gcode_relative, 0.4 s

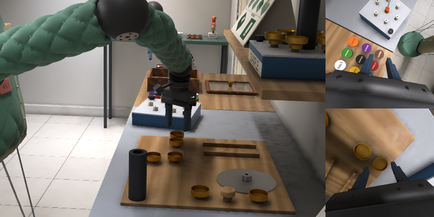R 685 74 63, -1 0 -100, -80 60 0, 62. L 571 599 197, 12 -47 -88, -97 -25 1, 37. Base. Camera 712 -1442 547, -5 96 -27, 100 6 3

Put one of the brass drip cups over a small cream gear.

T1 G91 G1 X0.1 Y1.5 Z-26.9 A0.1 B-0.4 C0.0 S62.2
